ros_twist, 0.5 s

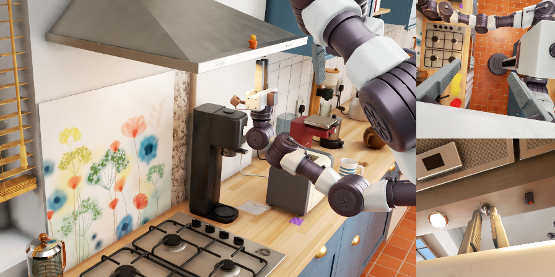R 711 -199 1640, 8 0 100, -1 100 0, 18. L 367 115 1688, 1 -44 -90, -99 14 -7, 104. Camera 100 977 1899, 51 -78 -36, -82 -57 5

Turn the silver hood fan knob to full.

right_twist: {linear: {x: -0.003, y: 0.000, z: 0.029}, angular: {x: 0.00, y: -0.01, z: 0.00}}
right_gripper: {position: 0.018}
left_twist: {linear: {x: -0.001, y: 0.001, z: 0.000}, angular: {x: 0.00, y: 0.00, z: 0.00}}
left_gripper: {position: 0.104}
